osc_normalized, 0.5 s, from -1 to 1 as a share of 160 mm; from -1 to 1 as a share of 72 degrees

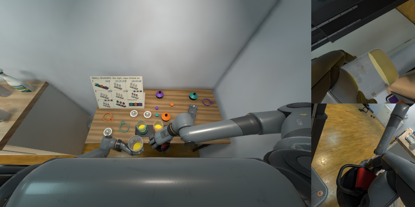R 245 -34 1023, 1 0 -100, -32 95 0, 93, tips 16 -10 122, 28 100 125, 6 99 125, -17 94 121. L 257 105 879, 46 -86 -24, 89 45 7, 51, tips 20 -9 122, 27 -81 124, 6 -72 127, -15 -77 120. Base. Head 0 58. Camera 119 0 1655, 53 0 -85, 0 -100 0

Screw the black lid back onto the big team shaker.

[-0.078, 0.685, 0.110, 0.002, 0.004, 0.240, -0.61, 0.000, 0.000, 0.000, 0.000, 0.000, 0.000, 0.000, 0.000, 0.000, 0.000, 0.000, 0.000, 0.000, 0.000, 0.000, 0.000, 0.000, 0.000, 0.25, 0.000, 0.000, 0.000, 0.000, 0.000, 0.000, 0.000, 0.000, 0.000, 0.000, 0.000, 0.000, 0.000, 0.000, 0.000, 0.000, 0.000]
